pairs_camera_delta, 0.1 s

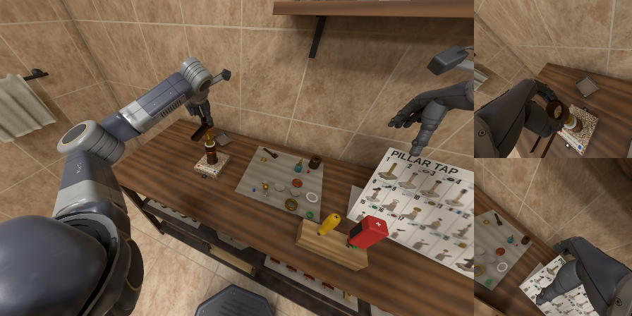R 402 -54 379, 0 72 69, 31 -66 68, 96, tips 15 -12 123, 21 106 124, 4 106 125, -13 107 122, -28 104 102. L -125 -159 649, 15 64 75, 54 59 -61, 40, tips 15 -18 124, 23 -73 126, 6 -73 126, -10 -43 56, -22 -42 51. Base. Head 18 44. Camera 614, 0 -72 -70

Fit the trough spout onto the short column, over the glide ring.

R: position x=+0 y=+0 z=+0 | L: position x=-1 y=+3 z=+3 rotation rx=-0.1 ry=+0.0 rz=+0.0 grip=-15 thumb thumb_x=+3 thumb_y=-36 thumb_z=-11 index index_x=-2 index_y=+18 index_z=-4 middle middle_x=+0 middle_y=+17 middle_z=-6 ring ring_x=+0 ring_y=+1 ring_z=+0 little little_x=+0 little_y=+0 little_z=+0 | base forward=+0 left=+0 turn_left=+0.0
